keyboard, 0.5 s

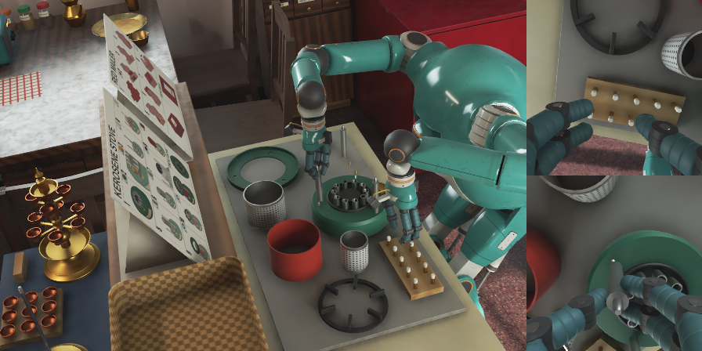R 30 1058 1412, 1 100 0, 47 -1 88, 8, tips 0 -13 146, 12 13 147, -12 11 146. L 204 1046 1146, 1 100 0, -39 0 92, 35, tips 0 27 145, 12 -26 146, -12 -26 147. Base. Camera 1245, -6 60 80, 99 11 0

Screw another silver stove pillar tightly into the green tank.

R> f1 s1 q1 x8 L> x1
